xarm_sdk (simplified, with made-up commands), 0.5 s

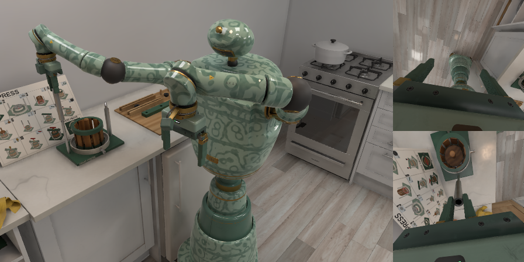R 443 -579 334, -1 0 -100, 9 100 0, 21. L 505 144 379, 0 0 -100, 0 -100 0, 110. Base. Camera 1067 614 894, -68 -52 -52, -61 79 2
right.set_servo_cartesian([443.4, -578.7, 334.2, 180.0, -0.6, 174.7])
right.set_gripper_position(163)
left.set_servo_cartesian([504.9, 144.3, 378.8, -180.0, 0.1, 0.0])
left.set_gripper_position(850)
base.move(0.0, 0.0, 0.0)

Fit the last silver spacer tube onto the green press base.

right.set_servo_cartesian([442.9, -578.0, 318.2, 180.0, -0.6, 174.7])
right.set_gripper_position(0)
left.set_servo_cartesian([504.4, 144.5, 379.0, -180.0, 0.0, 0.1])
